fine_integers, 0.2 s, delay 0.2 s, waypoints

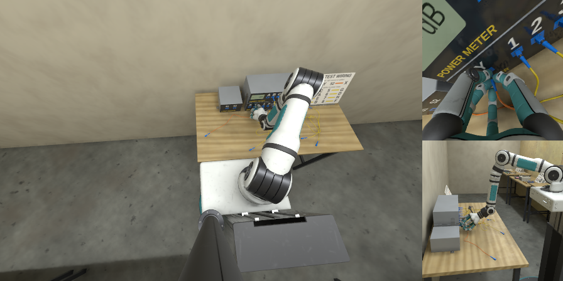R 650 -216 52, 86 -1 -51, -51 3 -86, 30, tips 0 -15 148, 9 2 146, 17 22 141, -16 22 141, -8 2 146. Base. Camera 2 180 950, 41 -3 -91, -8 -100 0
65008,-21613,5177,-15570,16172,-8965,3030,0,-1454,14774,856,198,14635,1679,2220,14115,-1602,2183,14085,-772,203,14613,0,0,0

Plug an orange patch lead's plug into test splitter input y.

65426,-21639,5178,-14233,14838,-10228,2980,0,-1506,14613,-46,-101,14250,1670,2155,14097,-1604,2170,14090,105,-108,14181,-7,-34,1
